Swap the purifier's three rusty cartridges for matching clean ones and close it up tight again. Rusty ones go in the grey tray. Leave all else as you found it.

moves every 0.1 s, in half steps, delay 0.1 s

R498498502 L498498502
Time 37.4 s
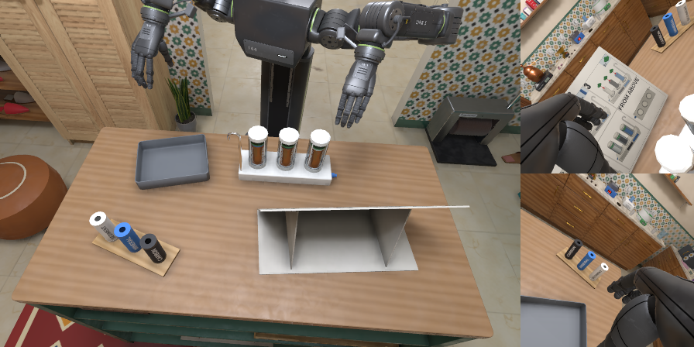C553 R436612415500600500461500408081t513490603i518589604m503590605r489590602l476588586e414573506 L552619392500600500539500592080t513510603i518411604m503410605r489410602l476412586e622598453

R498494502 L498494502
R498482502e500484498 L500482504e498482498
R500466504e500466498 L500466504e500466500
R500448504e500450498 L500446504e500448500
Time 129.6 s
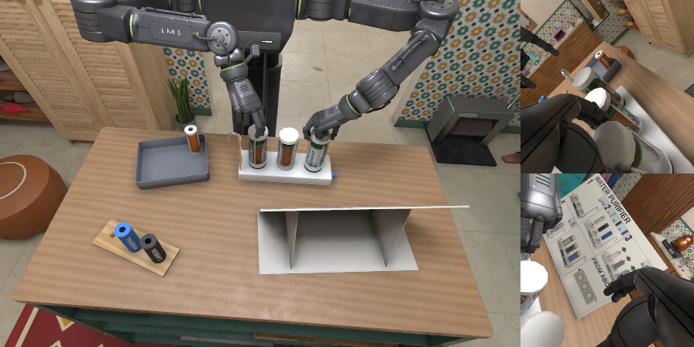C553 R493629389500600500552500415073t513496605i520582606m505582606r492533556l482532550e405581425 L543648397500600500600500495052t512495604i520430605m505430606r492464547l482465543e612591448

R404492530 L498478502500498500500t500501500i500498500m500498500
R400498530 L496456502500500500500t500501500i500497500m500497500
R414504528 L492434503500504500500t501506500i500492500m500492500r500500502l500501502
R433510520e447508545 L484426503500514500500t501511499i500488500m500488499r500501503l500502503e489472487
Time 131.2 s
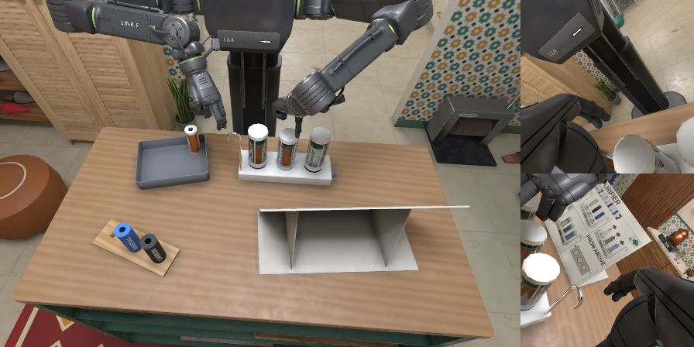C553 R471629395500600500552500415074t513496605i520582606m505583605r492533556l482532550e387583438 L521638398501600501539500408074t513504604i520417605m505417605r492466555l482467549e578569421

hold
hold
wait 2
R502500502 L502500502
hold
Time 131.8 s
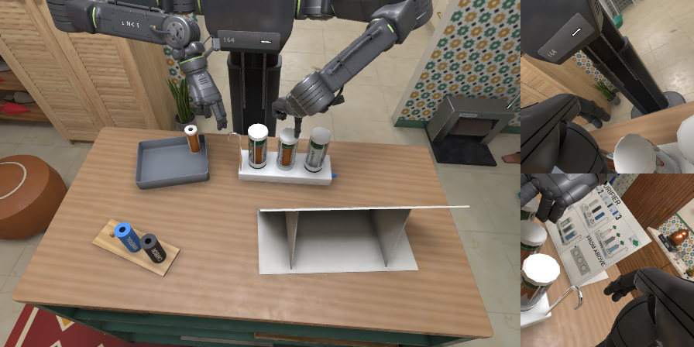C553 R471629395500600500552500415074t513496605i520582606m505583605r492533556l482532550e387583438 L521638398500600500539500408074t513504604i520417605m505417605r492466555l482467549e578569421

hold
hold
hold
L500522502t500494500i500505500m501505500
L500544504
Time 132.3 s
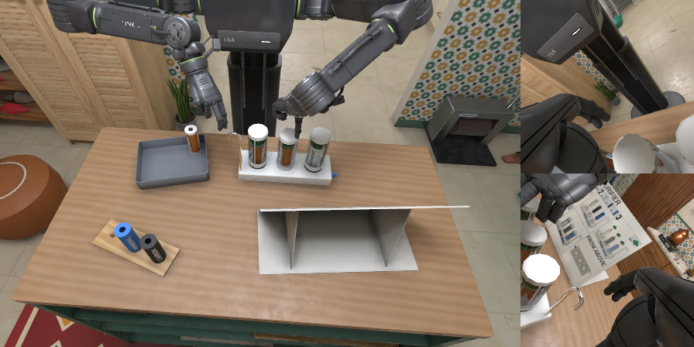C553 R471629395500600500552500415074t513496605i520582606m505583605r492533556l482532550e387583438 L521639398500600500539500408072t513503604i520418605m505418605r492466555l482467549e579570421

L500564504i500505500m500505500
L500566502i500501500m500501500e491532485
L502548502t500490500i500505500m500505500r500500499
L500526502t500498500i500502500m500502500r500500501
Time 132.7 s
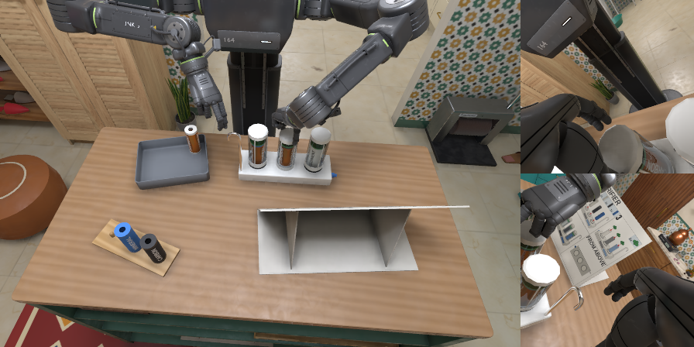C553 R471629395500600500552501415074t513496605i520582606m505583605r492533556l482532550e387583438 L521649398501600501539500408061t513497604i520423605m505423605r492466555l482467549e578575419

Lt500491500i500504500m500505500r500500499
L500502504t500502500i500499500m500500501r500500501
Lm500499500
Li500499500m500499500
Lt500499500i500505500m500505500
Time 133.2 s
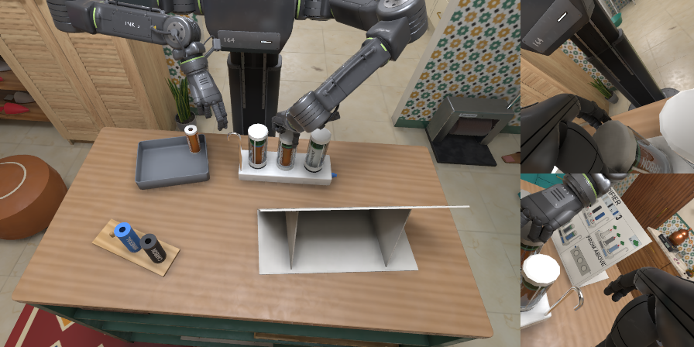C553 R471629395500600500552500415074t513496605i520582606m505583605r492533556l482532550e387583438 L521650398501600500539500408059t513497604i520425605m505425605r492466556l482467550e578575419

Lt500499500i500504500m500505500
Li500505500m500505500
Li500505500m500505500
Lm500505500
L500498502500498500500t500492500i500503500m500503499r500500499
L500500502500492500500t501474497i499510499m500510497r500500498l500500499
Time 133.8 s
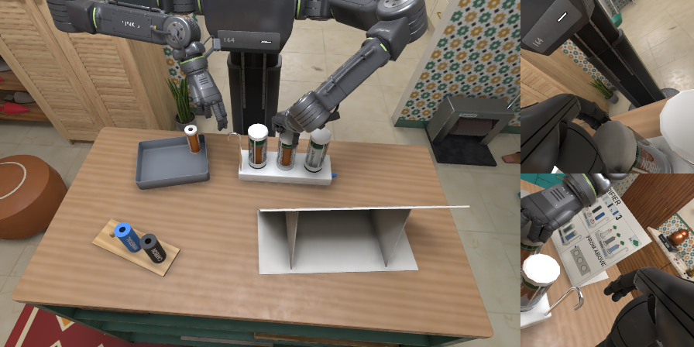C553 R471629395500600500552500415074t513496605i520582606m505583605r492533556l482532550e387583438 L521650398501600500539500408053t513497604i520431606m505431606r492466556l482467550e578575419

L500500500500480500500t503459491i498518497m499517495l500500498e518514505
L500498502500462500500t504456488i498521496m499520494r500500497
L500498502498442500500t504455486i498523495m499523493l501500498e558530524
L498498502498418500500t507456486r500500498l501500498e579546537
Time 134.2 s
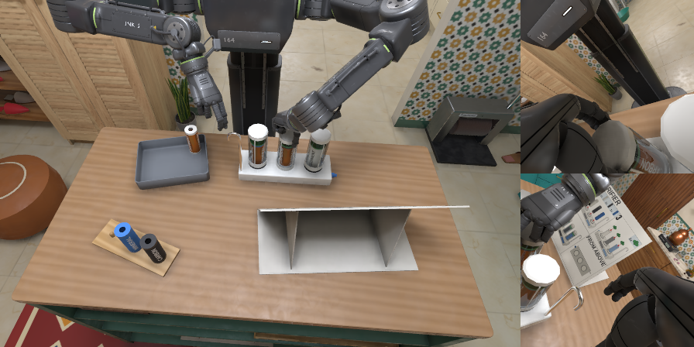C553 R472629395500600500552501415074t513496605i520582606m505583605r492533556l482532550e387583438 L521651398501600501551500414049t509493604i521432605m505431605r492466553l482467548e582577421

L498498502498394500500t510456486r500500498
L498498500500376502500t513456486r500500498l500500498
L498498502500368502500e583510569
L500498502500366502500t512456486i495522495r500500498l500500498e575506569
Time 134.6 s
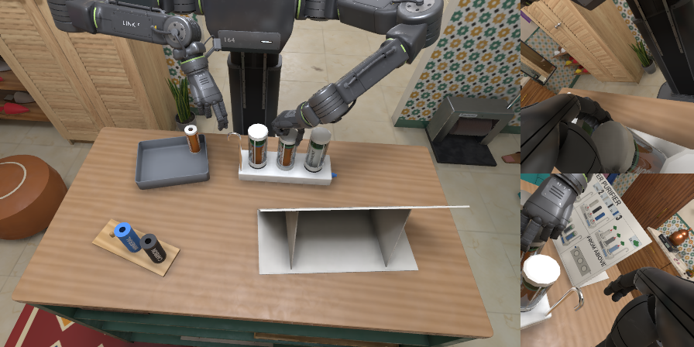C553 R472629395500600500552500415074t513496605i520582606m505583605r492533556l482532550e387583438 L521650398501600500590499456048t510493604i522432605m505431605r492466551l482467546e596582430

L502498504498368500500e558504560
L500500506498372502500e541498547
L499500508498378502500t504456486i498524495r500499498l500499499e532514534
L499500510500382502500e521538517
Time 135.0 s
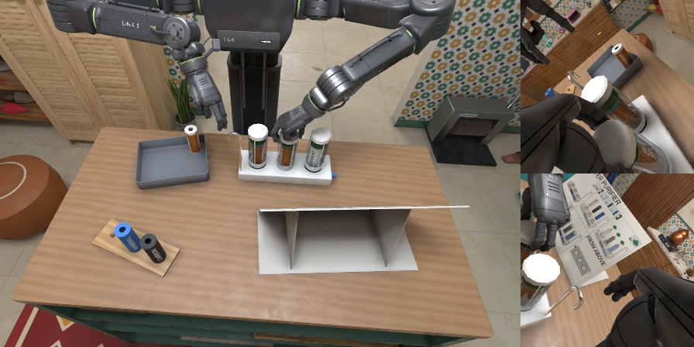C553 R471629395500600500552501415074t513496605i520582606m505583605r492533556l482532550e387583438 L521650397502600500596498529049t516493605i519431605m504432605r492466549l482467544e605582439

L499498508498378502500e504544496
L498498506498370502500
L498498504496366500500e454512445
L496498506496364500500r499499499l500499499e427482422
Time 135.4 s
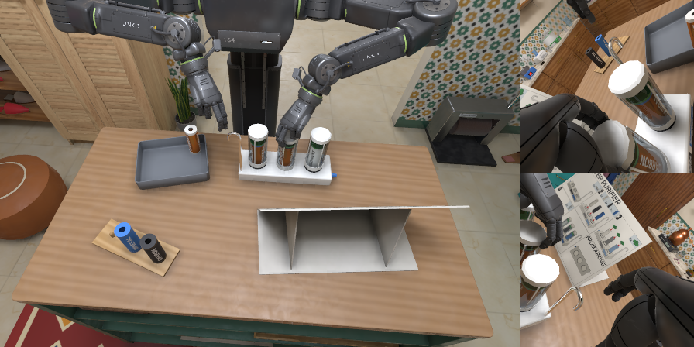C553 R472629395500600501552501415074t513496605i520582606m505583605r492533556l482532550e387583438 L521650398500600502554498584049t512492605i519431605m504431605r492465548l482466543e604588436

L496498506498366500500e390436411
L494498506498370498500e350384413
L496498506498378496500e333362430
L498498506498396494500e341374456
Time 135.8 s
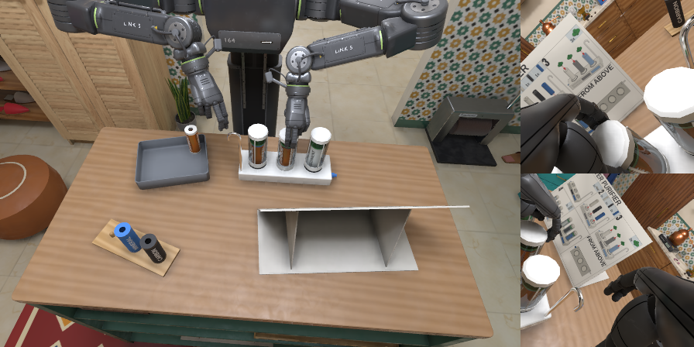C553 R472629395499600500552501415074t513496605i520582606m505583605r492533556l482532550e387583438 L521650398497600501483498599049t511492605i519431605m504430605r491465547l482465542e585574423

L498496506498430494500
hold
L498498504500486498500
R500498504
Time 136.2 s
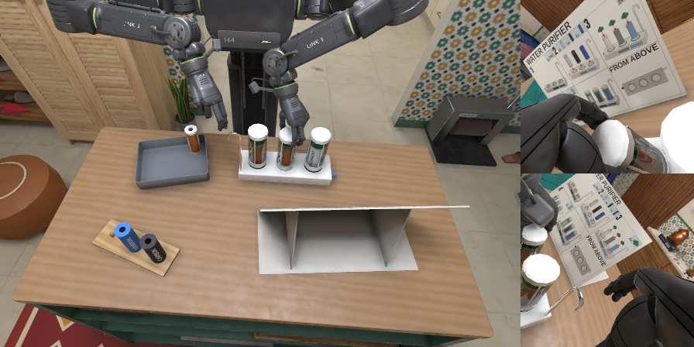C553 R472629395500600500552501415074t513496605i520582606m505583605r492533556l482532550e387583438 L521650398499600499447500585049t512492605i519430605m504430605r491465547l482465542e572564421

hold
Lt504459487i499524495r500499500
L496498504500502498500t502479497i499512499m501512498e490490501
L496498504500504498500t500501500i499500500m500501500r500501500e486484503
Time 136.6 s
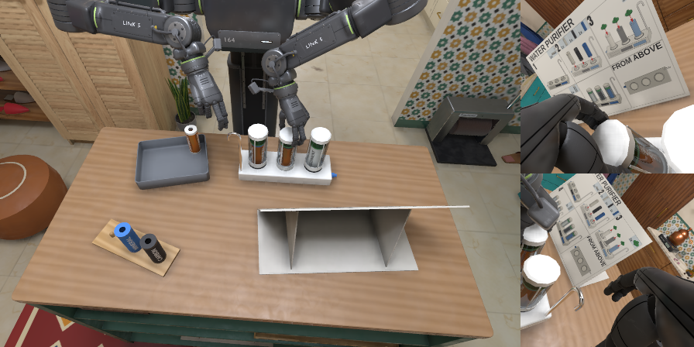C553 R472629395500600500552501415074t513496605i520582606m505583605r492533556l482532550e387583438 L522650398499600500446500584049t513492605i520430605m504430605r491464547l482465542e571564421

L496498504500514498500i499499500m500499500r500501500e487476509
L496498502500528498500t500502500i500499500m500499500
L498498502500552498500t500502500i500499500m500499500e525482520
L500498502500574498500t500503500i500498500m500498500e560502526
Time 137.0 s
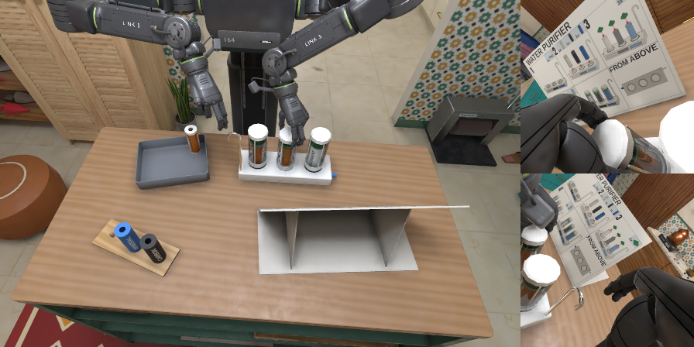C553 R471629396500600500552501415074t513496605i520582606m505583605r492533556l482532550e387583438 L521650398499600500454500589054t513494605i519427605m504427606r491465547l482465542e572561422

L500500504500598498500t500508499i501492500m501493499r500501503l500501501e600532536
L502500504500614500500t500505500i501493500m502492500l500502504e637576549
L502500504500624500500t500502500i501497500m501496500r500501506l500501503e650602563
L506500502500628500500i500502500m501501500l501501505e641610573
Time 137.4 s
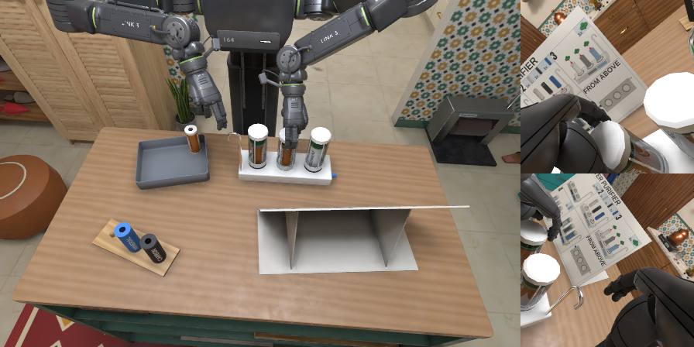C553 R471629396500600500552500415074t513496605i520582606m505583605r492533556l482532550e387583438 L520650398500600501507499600067t513500604i520420606m505420605r492466550l482466545e590569429

L506500502498628500500t500498500i500504500m500504500e613600571
L506498500498626502500r500500503l501501503e576568557
L502498500498624504500m500502500
L500496498498618504500l500500501e513524509
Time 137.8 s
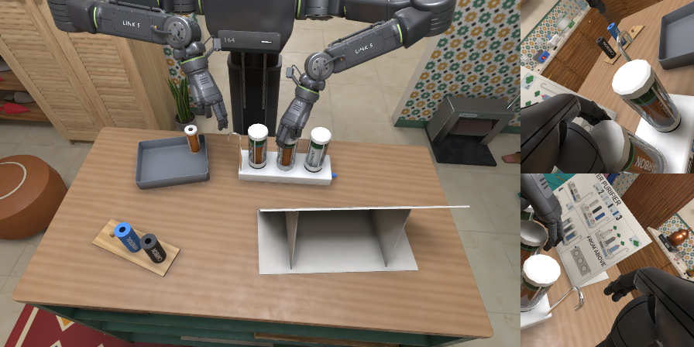C553 R472629396500600500552500415074t513496605i520582606m505583605r492533556l482532550e387583438 L521651399502600502571497570062t513498604i520424606m505423605r492466554l482467549e605581439

L498496496498616504500l500500501
L498496496500620504500
L498496500502626504500
L498496502502630504500
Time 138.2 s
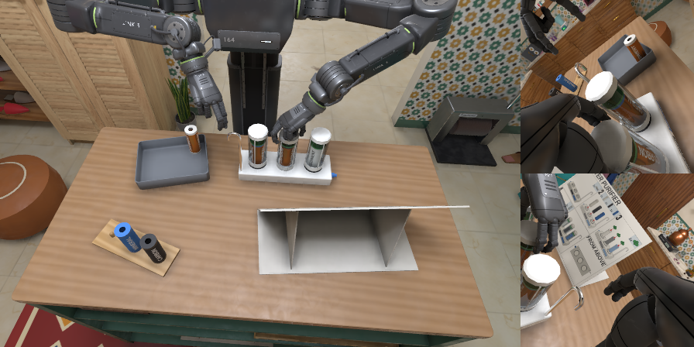C553 R472629395500600500552500415074t513496605i520582606m505583605r492533556l482532550e387583438 L522650398502600500599498511061t513498604i520424606m505423605r492466555l482467550e603586436

L496496504502630504500e440524436
L496496504502630504500e425508431
L496496504502628502500e413492429
L496496504502618500500e408470436
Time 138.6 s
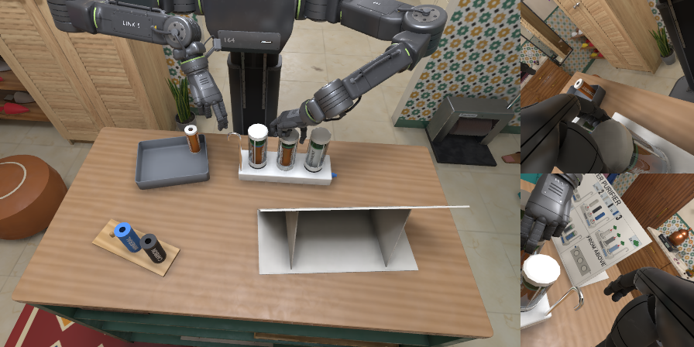C553 R472629395500600500552501415074t513496605i520582606m505583605r492533556l482532550e387583438 L522650398500600500581499441061t513498604i520424606m505423605r492466555l482467550e593589425

L498498504502598500500e415456449
L500498502502562498500
L502498502500532498500
L502498502
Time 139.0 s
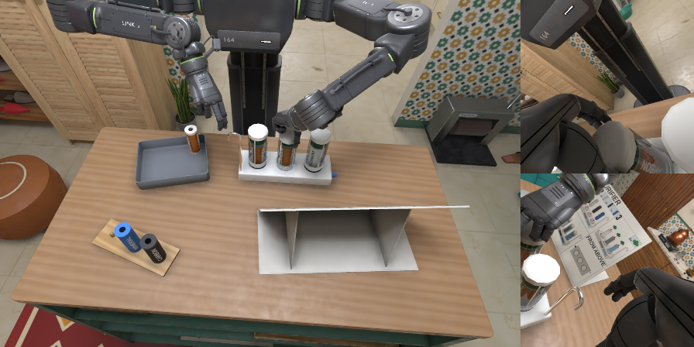C553 R471629395500600500552501415074t513496605i520582606m505583605r492533556l482532550e387583438 L521650398500600500542500409061t513498604i520424606m505423605r492466555l482467550e583584419

hold
hold
Lt500498500m500501500
L500500502500498500500t500495500i500504500m500505500
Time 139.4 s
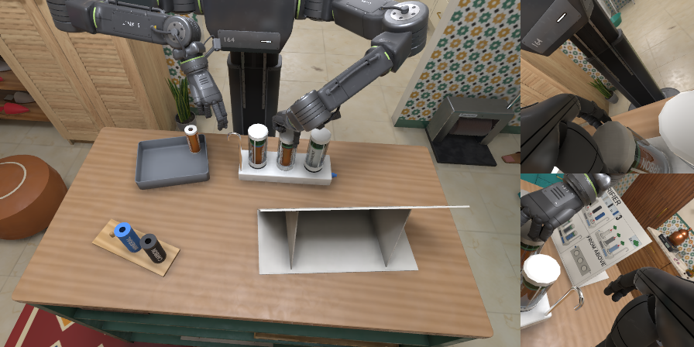C553 R471629395500600500552501415074t513496605i520582606m505583605r492533556l482532550e387583438 L521650398500600500539500408061t513498604i520424606m505424605r492466555l482467550e582583419

Lt500495500
Lt500495500i500504500m500505500
L500498504500498500500t499500500i500504500m500505500
L498498504500494500500i500504500m500505500
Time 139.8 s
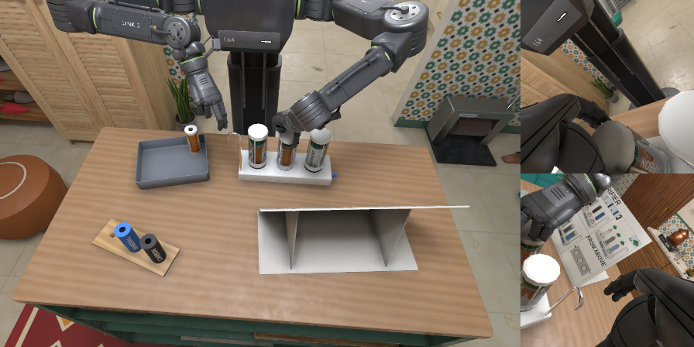C553 R471629395500600500552501415074t513496605i520582606m505583605r492533556l482532550e387583438 L521650398500600500540500408053t513495604i520428606m505429605r492466555l482467550e582583419

L498498504500472500500i500504500m500500499
L500498502500444500500t500498500i500499500m500501500e533494522
L500498502500410500500t501485500i500504500m500506499r500500499l500500499
L502498502500386500500t503473497i499510499m500512498r500500497l500500498
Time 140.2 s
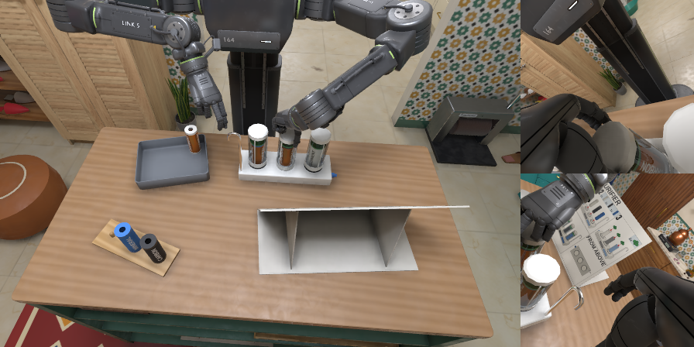C553 R471629395500600500552500415074t513496605i520582606m505583605r492533556l482532550e387583438 L521650398501600500562500421053t511495604i520430606m505430605r492466555l482467550e587583422

L502498502500370500500t504466494i499516498m500516496
L502498504500364500500l501500498e581500571
L502498504498362502500t505467493i498517497m499518495r500500498l501499498e571500570
L500498504498362502500r500500498e554486561
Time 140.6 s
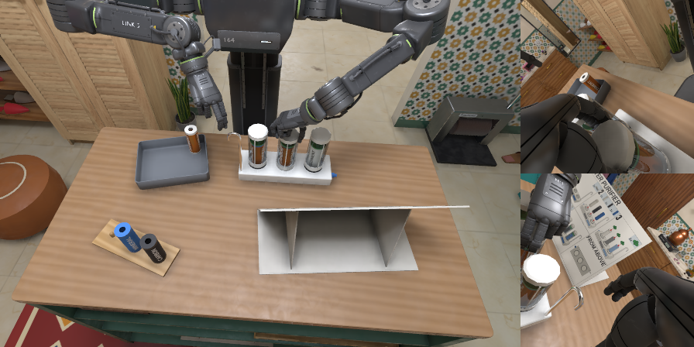C553 R471629396500600500552500415074t513496605i520582606m505583605r492533556l482532550e387583438 L521650398502600500599498485049t510492604i521431605m505430605r492466552l483467547e600582433

L500498506498370502500t506468493r500500498l500500498e535482546
L500498506500380502500e526502530
L498498506500382502500r500500498l500500498e521534515
L500498506498374502500
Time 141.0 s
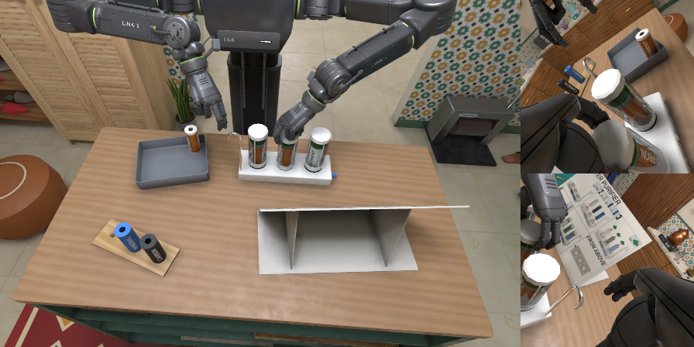C553 R471629395500600501552501415074t513496605i520582606m505583605r492533556l482532550e387583438 L521650398501600502585498553049t511492605i520430605m504430605r492467550l482467545e605582439

L500498504496366502500
L498496504494360500500i498519497r500499498l500499499e450506439
L496496504496360500500e415474417
L496498504496360500500e378426408
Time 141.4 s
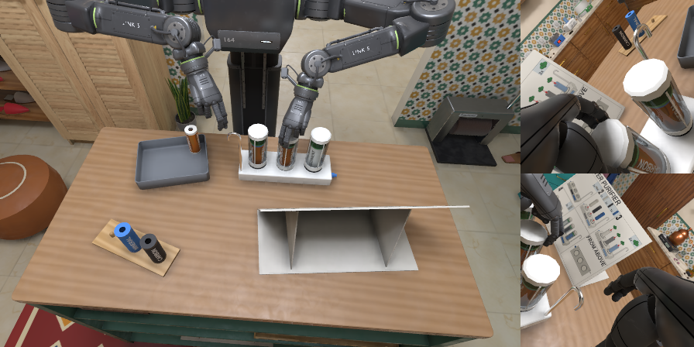C553 R472629395500600500552501415074t513496605i520582606m505583605r492533556l482532550e387583438 L522650398499600502525498597049t512491605i520429605m504429605r492466548l482466544e600585432

L496498504498366498500e348384417
L498496504498378496500e334372438
L500496504498406494500e360396465
L500496504498442496500
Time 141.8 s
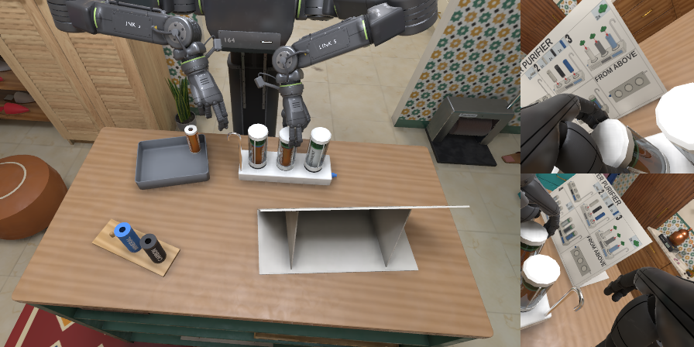C553 R472629395500600500552501415074t513496605i520582606m505583605r492533556l482532550e387583438 L521650398498600501457499590049t512491605i520429605m504429605r492466548l482466543e577567422

hold
hold
hold
hold
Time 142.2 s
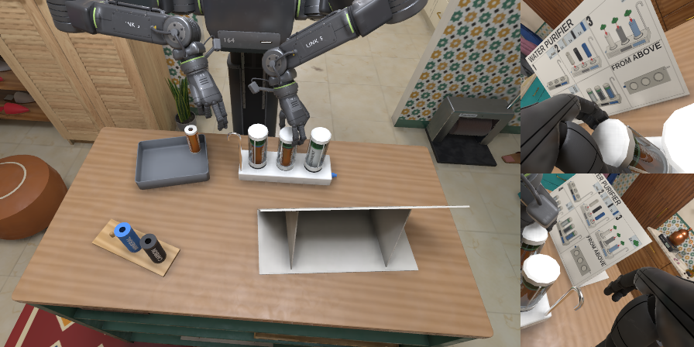C553 R472629395500600500552501415074t513496605i520582606m505583605r492533556l482532550e387583438 L522650398499600500446499584049t514491605i520429605m504430605r492466548l482466543e572564421

L498498504500502498500t501477496i498515498m501514497r500499500l500499499e490490501
L498498504500506498500t500492500i499505500m501505500l500499500e488482503
L498498504498520498500t500501500i500499500m500499500r500501500l500500501e491476509
L498498504498536500500t500501500i500499500r500501500l500501501
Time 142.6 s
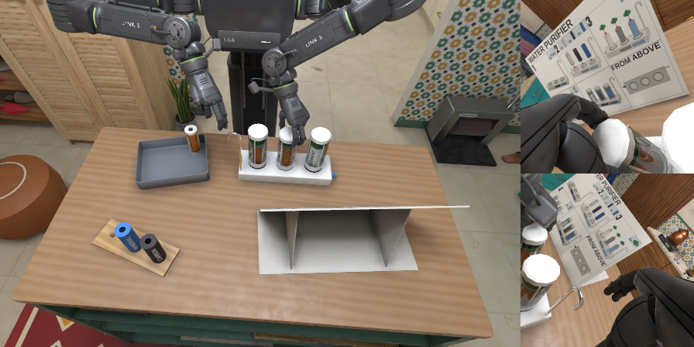C553 R471629395500600500552501415074t513496605i520582606m505583605r492533556l482532550e387583438 L522650398499600500449500586051t514492605i520428605m504428605r492465548l482465543e571562422

L498498502500562500500t500502500i500499500m500499500l500501500
L498498502500584500500t500502500i500499500m500499500e576512531
L498498502500604500500t500507500i500495500m500495500r500500501l500500501e617548543
L500498504500618500500t499505500i500494500m501494500e644586557
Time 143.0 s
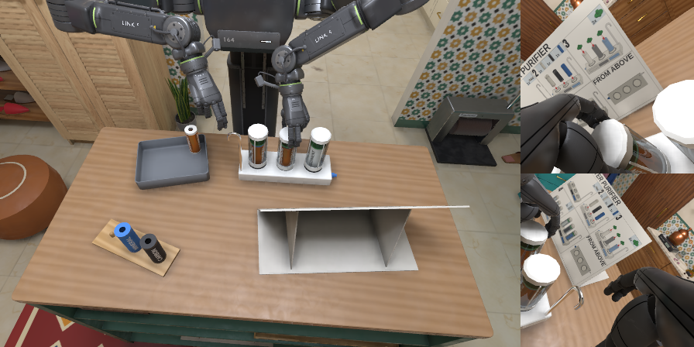C553 R471629396500600500552500415074t513496605i520582606m505583605r492533556l482532550e387583438 L521650398500600501488499599057t514495605i520425605m504425605r492466548l481466544e581563426

L502498502500626500500i500497500m502494500r500499504l501501504e649610569
L504498502498630502500t499500500i500501500m501499500r500500504l501501504e629608574
L506500500498628502500m501503500l500500503e594590564
L504498500498626504500i500502500l500500502
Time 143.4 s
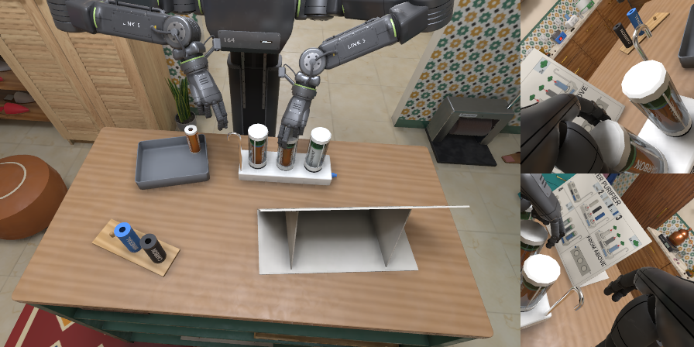C553 R472629396500600500552500415074t513496605i520582606m505583605r492533556l482532550e387583438 L521650399501600502557497582063t513498605i520423605m505422605r492466552l482467548e602579437

L502498498498620504500r500500502e527536522
L498496496498616504500l501501502
L498496496498618504500l500500501
L498496500500624504500r500500502l500500501
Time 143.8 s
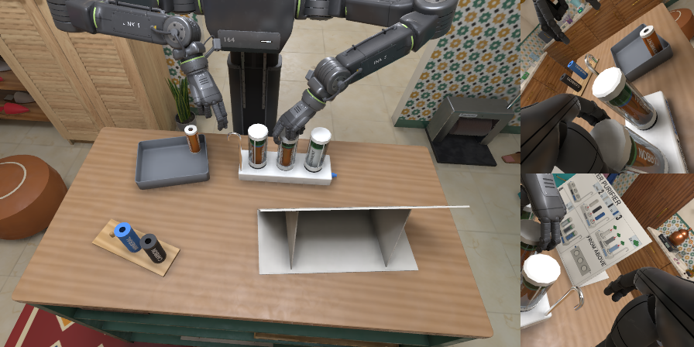C553 R471629396500600500552500415074t513496605i520582606m505583605r492533556l482532550e387583438 L522650398502600500596498528062t513498605i520424605m505424605r492466554l482467550e605584439

L496496502502628504500
L496496502502630506500
L496496502502632504500e429514430
L496496504502632502500
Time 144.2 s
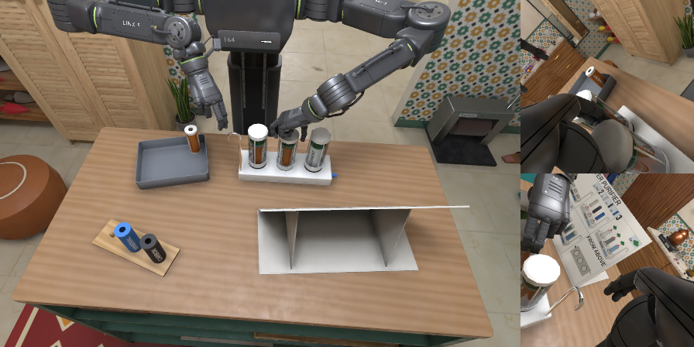C553 R472629395500600500552501415074t513496605i520582606m505583605r492533556l482532550e387583438 L522650398501600500590499457061t513498605i520424605m506424605r492466555l482467550e598590430

L496496504502624502500e409478432
L496498504502612500500e406458440
L498498502502584500500e417446455
L500498502500550498500
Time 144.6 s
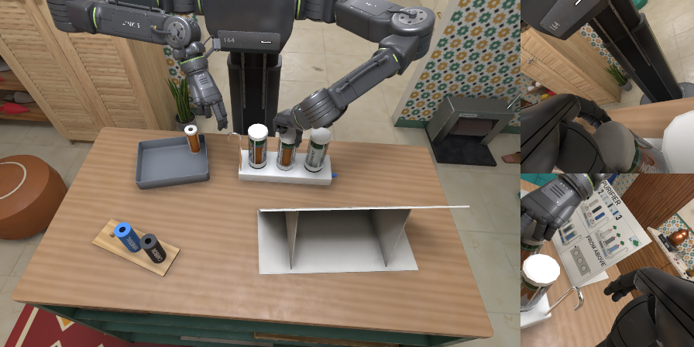C553 R471629395500600500552501415074t513496605i520582606m505583605r492533556l482532550e387583438 L521650398499600500546501411061t513498605i520424605m506424605r492466555l482467550e584585420

hold
hold
hold
hold
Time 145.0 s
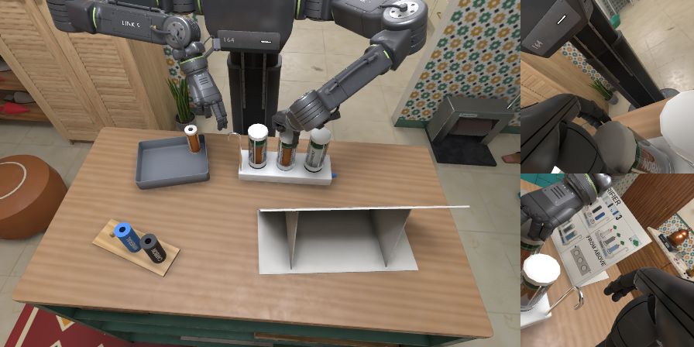C553 R471629396500600500552500415074t513496605i520582606m505583605r492533556l482532550e387583438 L521650398500600500538500407061t513498605i520424605m506424605r492466555l482467550e581582419

Lt500498500i500504500m500503500
Lt500496500i500505500m500505500
Li500505500m500505500
L500498502500498500500t500496500i500505500m500505500
Lt500501500i500505500m500505500
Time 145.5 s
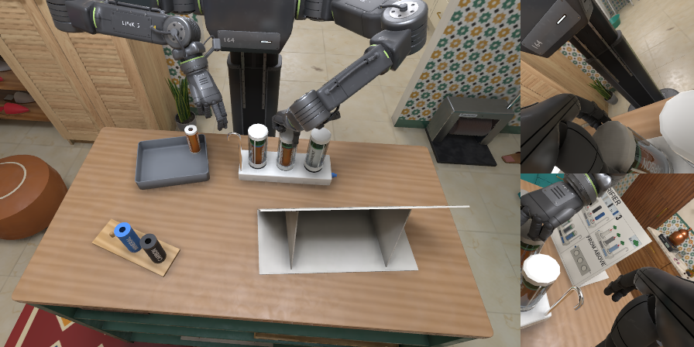C553 R471629395500600500552501415074t513496605i520582606m505583605r492533556l482532550e387583438 L521650398500600500538500407054t513496605i520429605m505429605r492466555l482467550e581582419

L500498502500494500500i500501500m500505500
L500498502500472500500t500489500i500505500m500505499r500500499l500500499
L500498502500444500500t501476497i499511499m500510497r500500497l500500498e535496522
L502500502500410500500t502466494i499516498m499515496l501500498
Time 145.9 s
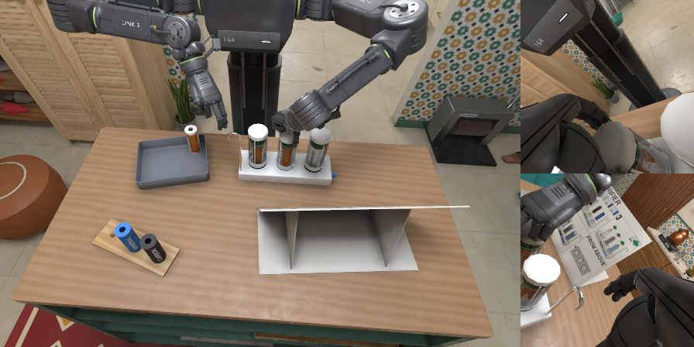C553 R471629396500600500552500415074t513496605i520582606m505583605r492533556l482532550e387583438 L521650398500600500545500411052t512495605i520431605m506431606r492466555l482467550e584582420

L500498502500384500500l501500498
L500498504500368500500t503468493i498518497m499518495r500500498l501499498e588512567
L500498504498362500500r500500498l500500498
L502498504498362502500r500500498l500500498e577506573
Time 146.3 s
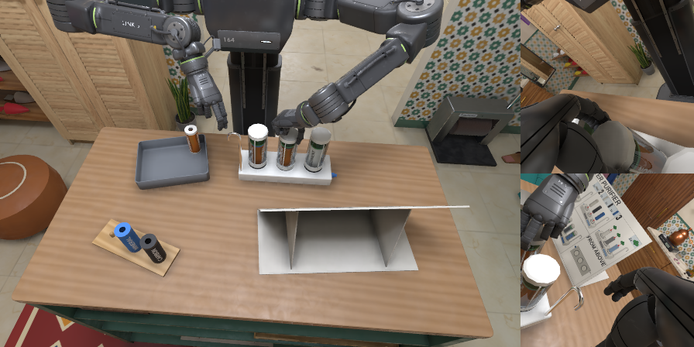C553 R471629396500600500552500415074t513496605i520582606m505583605r492533556l482532550e387583438 L521650398501600500590499456049t512493605i520431605m505431605r492466552l483466547e597582430

L502498504498364502500e556496563
L502498504500370502500m500518496r500500498l500500498e539498548
L500498506500378502500e532514534
L500500506500378502500e519536515
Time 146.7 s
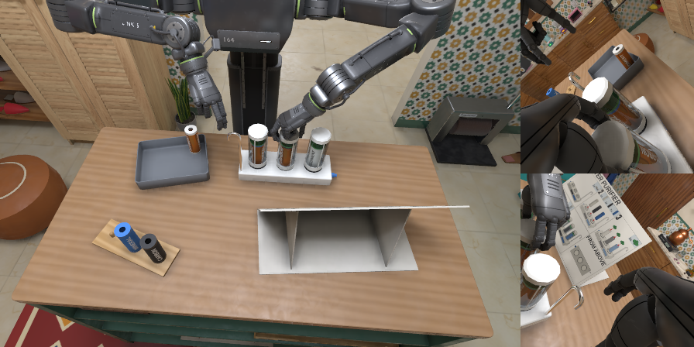C553 R471629396500600500552500415074t513496605i520582606m505583605r492533556l482532550e387583438 L521650398501600501595498530049t512492605i520431605m505430605r492466550l482467545e605582439

L500498506498372500500r499499498l500499499
L500498504496364500500
L500498504496358500500e446506437
L498498504496358500500t506470494m500520495r500499499l500499499e412466415
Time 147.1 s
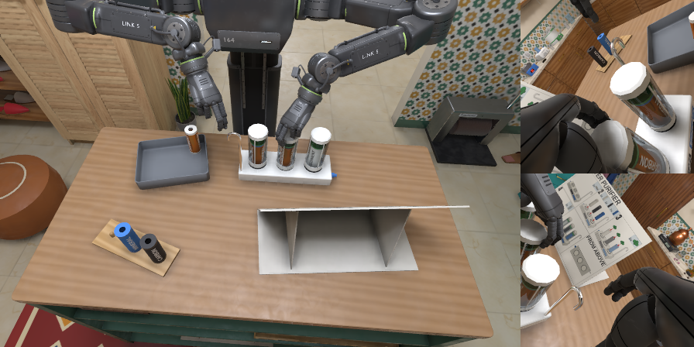C553 R471629395500600501552501415074t513496605i520582606m505583605r492533556l482532550e387583438 L521650398500600502552498586049t511492604i520430605m505429605r491465548l482466544e603587436

L498498506498358500500e370418406
L498498506498366498500e338372418
L500496506498376496500e328364441
L500496506498404494500e356392465
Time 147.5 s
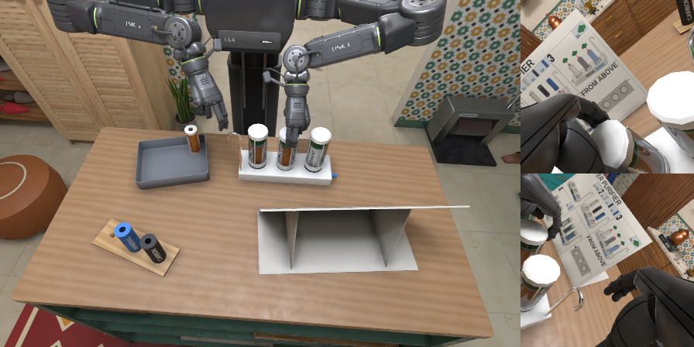C553 R472629395499600501552501415074t513496605i520582606m505583605r492533556l482532550e387583438 L521650398497600501485498599049t511492604i520430605m506429605r492465547l482465543e589577425

L500496506498440494500
hold
hold
hold
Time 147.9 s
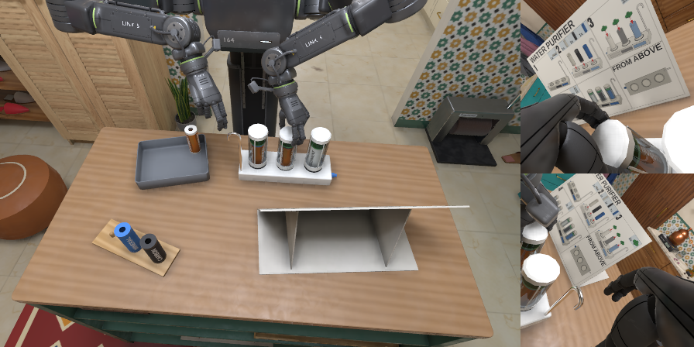C553 R471629395500600500552501415074t513496605i520582606m505583605r492533556l482532550e387582438 L522649398499600499445500584049t513492605i520430605m506430605r492465547l482465543e571563421

L498498504
Lt502477496i498515498m499515497r500499500
L498498504500504500500t500492500i499505500m500505500r500499500e494492502
L498498504500508500500t500501500i500499500m500499500r500501500e492484506
